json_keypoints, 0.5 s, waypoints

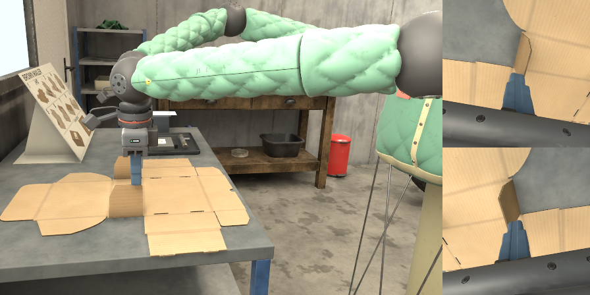R 923 -160 952, 1 10 -99, -10 -99 -10, 0. L 948 79 953, -1 -10 -99, -11 -99 10, 0. Base. Camera 1026 853 1248, -31 -91 -28, -95 31 4
{"right": {"points": [921.1, -172.6, 1071.1, 923.7, -150.3, 952.8, 921.6, -170.1, 950.7]}, "left": {"points": [949.2, 91.0, 1071.9, 946.9, 68.9, 953.6, 949.1, 88.6, 951.5]}, "base": [0.0, 0.0, 0.000]}

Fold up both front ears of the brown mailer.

{"right": {"points": [732.9, -219.5, 1048.1, 734.1, -208.6, 928.2, 732.0, -228.5, 928.0]}, "left": {"points": [774.9, 177.9, 1047.5, 773.9, 166.9, 927.6, 776.1, 186.8, 927.5]}}
